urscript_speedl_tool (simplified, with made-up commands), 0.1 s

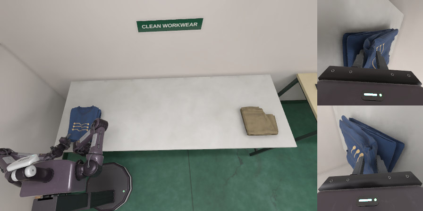R -714 1474 415, -24 60 76, 18 80 -58, 32. L -887 1475 413, -1 60 80, -1 -80 60, 32. Base. Camera 1554, -4 90 44, 100 4 0

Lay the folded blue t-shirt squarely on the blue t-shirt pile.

right: speedl(in_tool([-0.014, 0.031, -0.040, -0.03, -0.07, -0.06]), a=5)
right: rq_move(181)
left: speedl(in_tool([0.005, -0.033, -0.044, 0.00, 0.00, 0.00]), a=5)
left: rq_move(181)
set_base([0.000, 0.000, 0.00])
